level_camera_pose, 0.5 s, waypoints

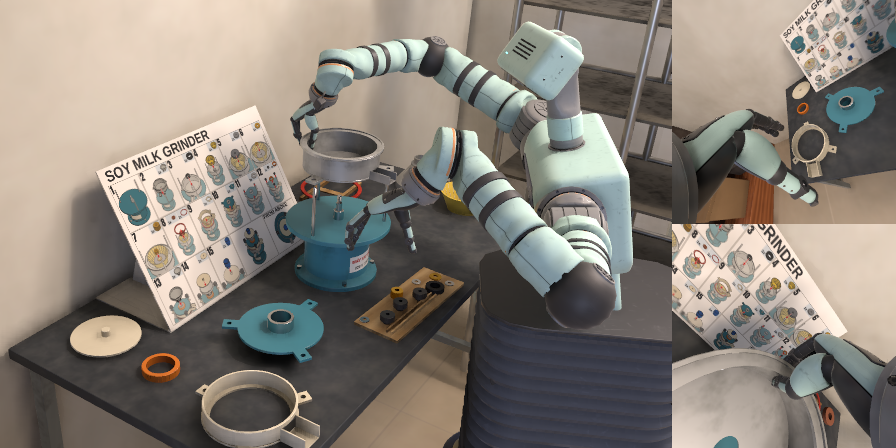R -30 677 1681, 19 98 -5, -82 19 54, 0, tips 12 34 103, 18 44 105, 6 46 104. L 106 629 1142, 0 100 0, 99 0 -13, 81, tips 13 10 103, 18 -89 104, 3 -90 105. Base. Camera 978, 2 46 89, 100 -5 0
R493669670519598495418519554000t500500500i500500500m500500500 L526657536500600500599500487081t500500500i500500500m500500500 B500500500

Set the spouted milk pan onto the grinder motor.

R493671670521598494418521553000t506531481i498473482m498488494 L527657535500600500599500487081
